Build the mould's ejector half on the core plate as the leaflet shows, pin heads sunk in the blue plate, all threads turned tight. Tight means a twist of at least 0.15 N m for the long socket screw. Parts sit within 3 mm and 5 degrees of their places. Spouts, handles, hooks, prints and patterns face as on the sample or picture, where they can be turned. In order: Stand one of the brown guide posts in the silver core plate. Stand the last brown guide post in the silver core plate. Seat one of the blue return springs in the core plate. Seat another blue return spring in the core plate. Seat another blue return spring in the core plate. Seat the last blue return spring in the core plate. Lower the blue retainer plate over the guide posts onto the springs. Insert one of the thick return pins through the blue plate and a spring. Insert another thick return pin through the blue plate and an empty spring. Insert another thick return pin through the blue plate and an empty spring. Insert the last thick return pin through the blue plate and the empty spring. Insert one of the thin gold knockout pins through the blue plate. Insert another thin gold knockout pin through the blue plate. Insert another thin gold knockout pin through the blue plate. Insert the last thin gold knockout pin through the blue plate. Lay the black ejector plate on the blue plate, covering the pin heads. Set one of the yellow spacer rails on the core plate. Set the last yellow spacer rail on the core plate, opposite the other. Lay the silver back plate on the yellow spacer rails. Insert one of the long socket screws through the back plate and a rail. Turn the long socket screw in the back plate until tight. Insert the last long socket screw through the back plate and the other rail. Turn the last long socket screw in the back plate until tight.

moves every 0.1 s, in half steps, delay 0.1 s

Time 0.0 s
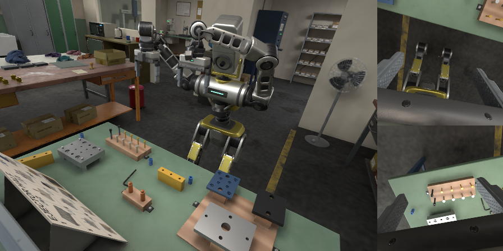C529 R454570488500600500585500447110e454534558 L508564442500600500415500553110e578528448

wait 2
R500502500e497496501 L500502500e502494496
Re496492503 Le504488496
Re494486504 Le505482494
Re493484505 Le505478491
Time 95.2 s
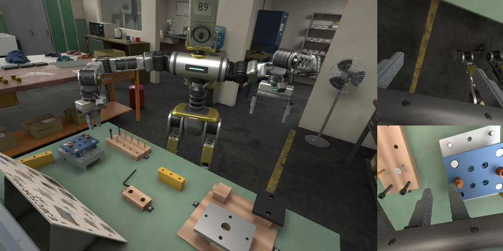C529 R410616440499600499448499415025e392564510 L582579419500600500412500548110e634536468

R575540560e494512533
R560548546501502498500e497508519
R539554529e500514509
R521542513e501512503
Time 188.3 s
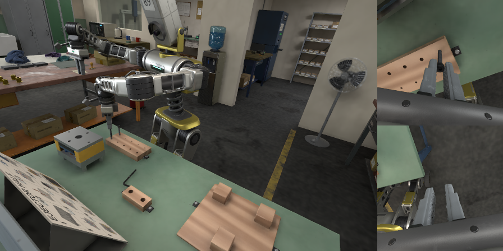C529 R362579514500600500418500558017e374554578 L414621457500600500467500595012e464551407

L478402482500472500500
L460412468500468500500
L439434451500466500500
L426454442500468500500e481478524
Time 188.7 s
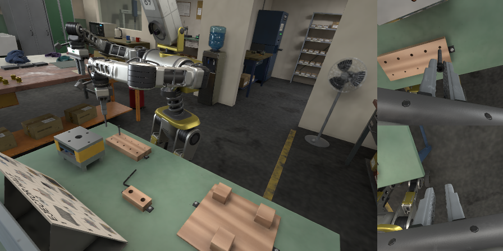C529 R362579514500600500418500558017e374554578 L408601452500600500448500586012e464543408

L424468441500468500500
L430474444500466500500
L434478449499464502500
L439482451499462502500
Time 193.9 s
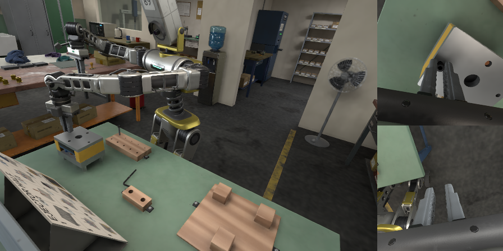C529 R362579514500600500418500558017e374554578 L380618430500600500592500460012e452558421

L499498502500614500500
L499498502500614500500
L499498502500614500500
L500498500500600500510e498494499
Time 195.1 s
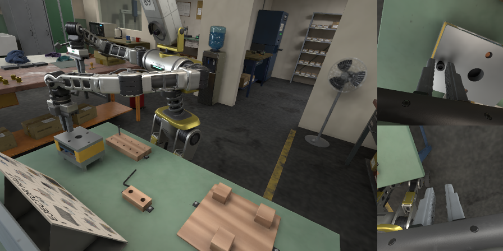C529 R362579514500600500418500558017e374554578 L380617430500600500598500481018e452557421

L498498499500386500500
L500500500500386500500e498498499
L502500501500386500500
L500500500500384500500
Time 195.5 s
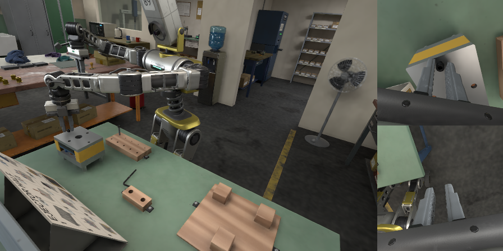C529 R362579514500600500418500558017e374554578 L380617430500600500580500560018e452556421

L500500500500384500500e498496499
Re497506496 L500500500500386500500
L500500500500386500500
Re499502497 L500500500502386501500e500496500
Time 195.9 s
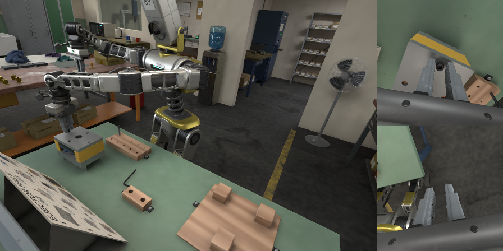C529 R362579514500600500418500558017e374555578 L380617430500600500509500600018e452556421

L500498500500386500500
L500500500500386500500
L500500500500386500500
L500500500500386500500e502492501
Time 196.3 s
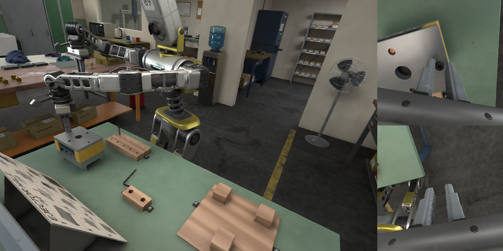C529 R362579514500600500418500558017e374555578 L380617430500600500432500573018e452556421

L500500500500386500500
L500500500500394500500
L500500500500432500500
L500500500500474500500
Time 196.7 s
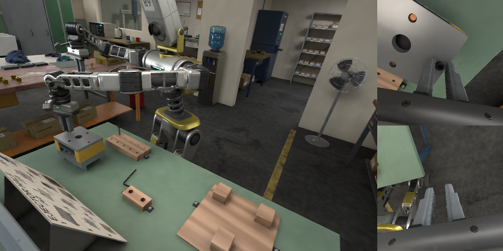C529 R362579514500600500418500558017e374555578 L380617430500600500401500512018e452555421

L500500500
L500500500500500500500
L500500500500492500500
L500500500500454500500
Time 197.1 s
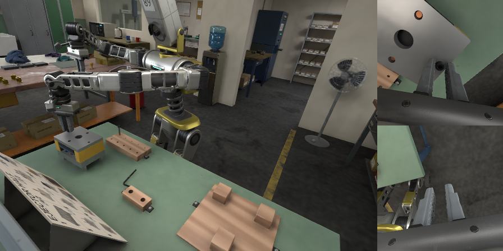C529 R362579514500600500418500558017e374555578 L380617430500600500400500508018e452555421

L500500500500412500500e503494499
L500500500500390500500
L500500500500386500500
L500502500500386500500e499494502
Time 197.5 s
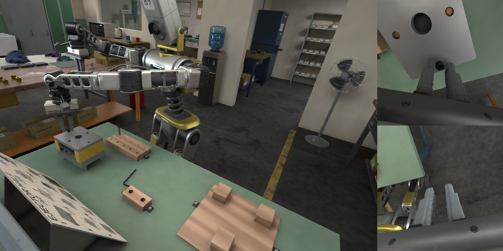C529 R362579514500600500418500558017e374555578 L380617430500600500420500440018e451554421

L500500500500402500482
L500498500499478502500
L500498500500562500500
L500498500500606500500
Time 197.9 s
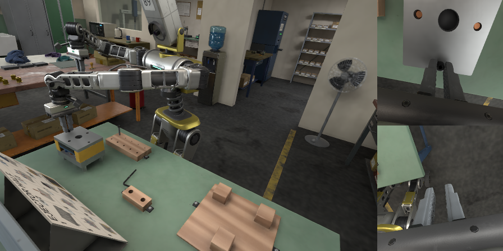C529 R362579514500600500418500558017e374555578 L380617430500600500432500426012e452554421

L500498500500614500500e500502500
L500498500500614500500
L500498500500614500500
Re501500498 L500498500500614500500e500500500
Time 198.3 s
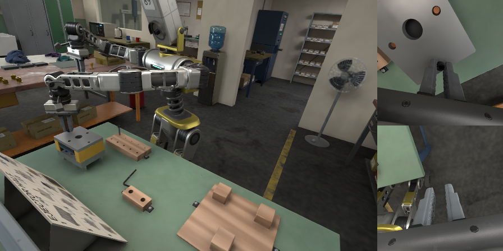C529 R362579514500600500418500558017e374554578 L380617430500600500400500501012e452555421

L500498500500614500500
L500498500500614500500
L498498499500614500500e502502501
L498498499500616500500
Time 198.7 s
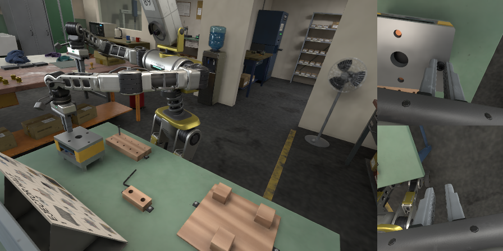C529 R362579514500600500418500558017e374554578 L381617430500600500433500574012e452556421

L498498499500616500500
L498498499500614500500e502500501
L497498501500614500500
L497498501500614500500
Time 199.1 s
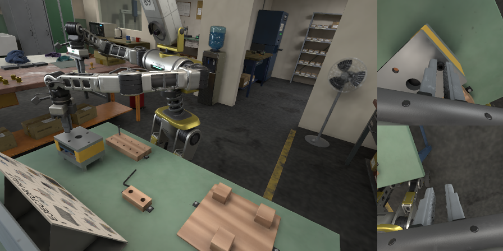C529 R362579514500600500418500558017e374554578 L381617430501600500511500599012e452556421

L497498501500614500500e501500498
L499498502502614501500
L499498502502614501500
L499498502500614500500e498498499
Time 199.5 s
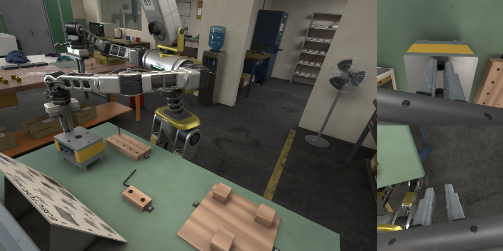C529 R362579514500600500418500558017e374554578 L381617430500600500581500559012e452557421

L499498502500614500500
L499498502500616500500
L499498502500616500500e498498499
L499498502500614500500
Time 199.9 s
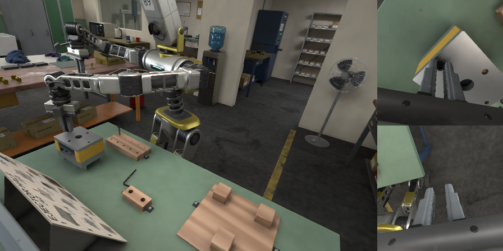C529 R362579514500600500418500558017e374554578 L380617430500600499598500480012e452557421

L499498502500614500500
L499498502500614500500
L501498503500614500500e499498497
L501498503500614500500
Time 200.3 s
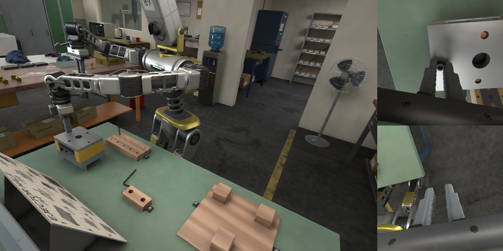C529 R362579514500600500418500558017e374555578 L380618430500600500551500414012e452557421

L501498503501600498510
L502498501501522498506
L500498500500438500500e500492500
L501502498500394500500
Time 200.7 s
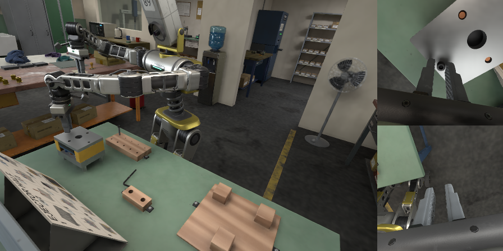C529 R362579514500600500418500558017e374555578 L380617430500600500534500406018e452557421

L501502498500386500500
L500502500500386500500
L500500500500386500500e497496501
L500500500500386500500
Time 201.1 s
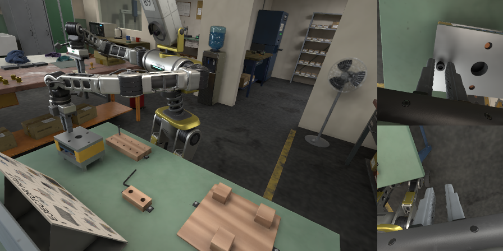C529 R362579514500600500418500558017e374555578 L380617430500600500592500462018e452557421

L500500500500392500500
L500500500500432500500
L500500500500474500500
hold
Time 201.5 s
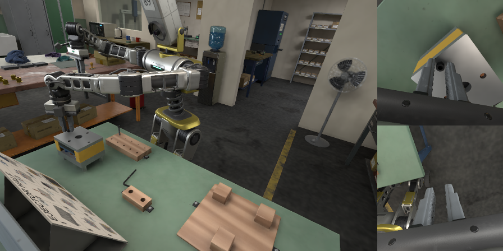C529 R362579514500600500418500558017e374554578 L380617430500600500599500512018e452557421

hold
L500500500500454500500
L500500500500408500500e497494501
L500500500500388500500
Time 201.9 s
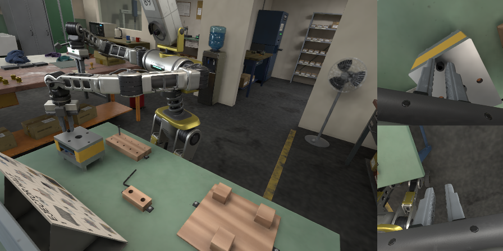C529 R362579514500600500418500558017e374554578 L380618430500600500590500543018e452557421

L500498500500386500500
L500500500500386500500e498498499
L500500500500386500500
L500500500500386500500
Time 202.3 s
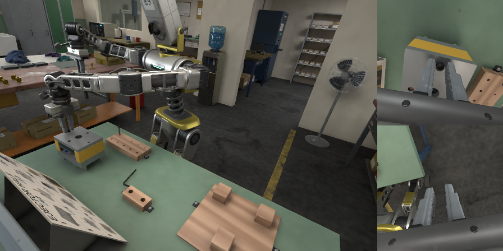C529 R362579514500600500418500558017e374554578 L380617430500600500529500596018e452556421

L500502500500386500500e500496500
Re498508499 L500500500500386500500
L500498500500386500500
L500500500502386501500e500496500
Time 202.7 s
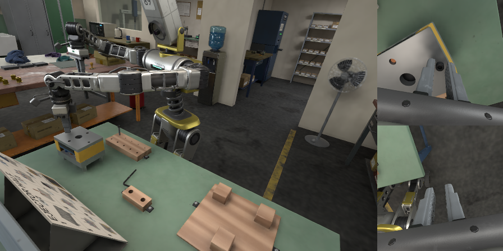C529 R362579514500600500418500558017e374555578 L380617430500600500449500586018e452556421

L500500500502386501500
L500500500500386500500
L500500500500386500500
L500500500500384500500e500494500
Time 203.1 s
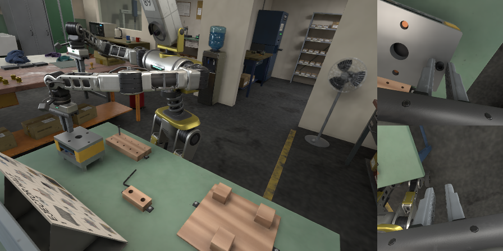C529 R362579514500600500418500558017e374555578 L380617430500600500402500520018e452556421

L500500500500384500500
L500500500500386500500
L500500500500386500500e499492502
L500500500500386500500
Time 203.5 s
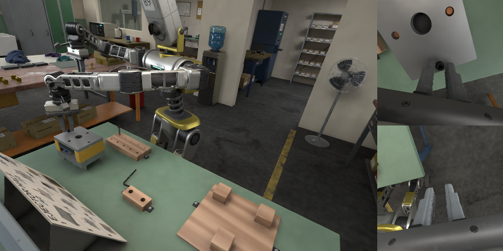C529 R362579514500600500418500558017e374555578 L380618430500600500420500440018e452554421

L500498500500402500482
L500500500500478500500
L500500500500562500500
L500500500500606500500e503502499
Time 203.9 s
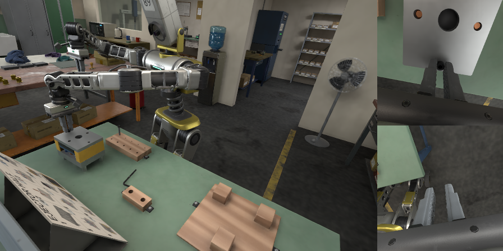C529 R362579514500600500418500558017e374555578 L380617430500600500432500427012e452554421

L500500500500614500500
L500500500500614500500
L501500498500614500500e501502498
L500500500500614500500
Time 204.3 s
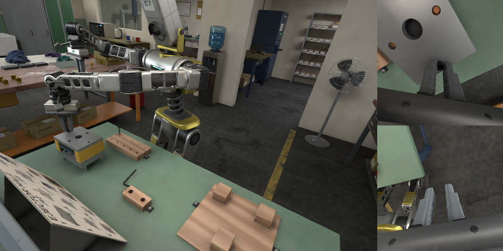C529 R362579514500600500418500558017e374555578 L380617430500600500400500501012e452555421

L500500500500614500500
Re501500498 L498500499500614500500e499500502
L498500499500614500500
L498500499500614500500
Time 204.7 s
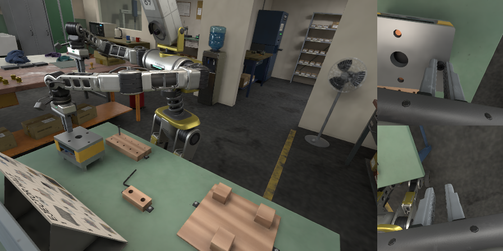C529 R362579514500600500418500558017e374555578 L381617430500600500433500574012e452555421

L498500499500614500500
L498500499500616500500e498500499
L497500501500616500500
L497500501500614500500
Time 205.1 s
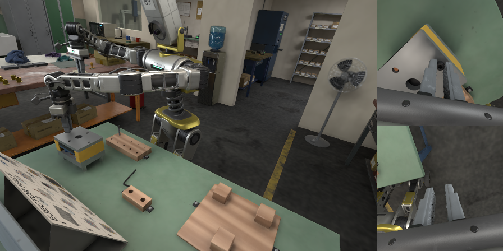C529 R362579514500600500418500558017e374555578 L381617430501600500521500598012e452556421

L497500501502614501500
L497500501502614501500e501498498
L497500501500614500500
L499500502500614500500
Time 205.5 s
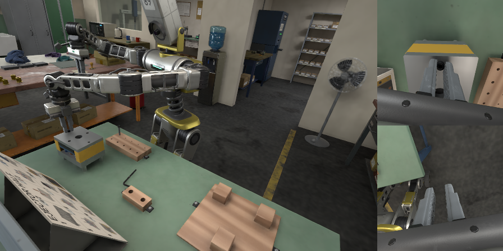C529 R362579514500600500418500558017e374555578 L381618430501600500581500559012e452557421

L499500502502614501500
Re501500498 L499500502502616501500e500498500
L499500502500608500500
L499500502500568500500
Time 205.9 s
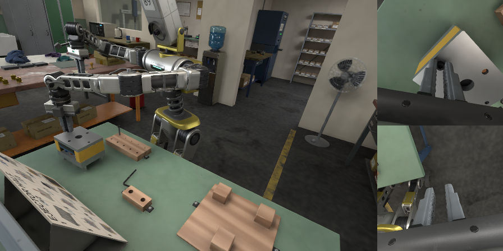C529 R362579514500600500418500558017e374555578 L380618430500600500598500482012e452557421

L499500502500526500500
hold
hold
L501500503500546500500
